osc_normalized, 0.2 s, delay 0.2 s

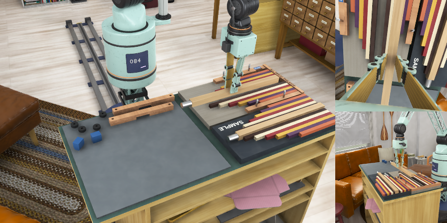R 715 231 137, 1 -1 -100, 100 8 1, 27. Camera 1735 -456 927, -74 29 -61, 37 93 0

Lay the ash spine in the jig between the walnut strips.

[-0.146, 0.209, -0.099, 0.000, 0.000, 0.000, 0.80]
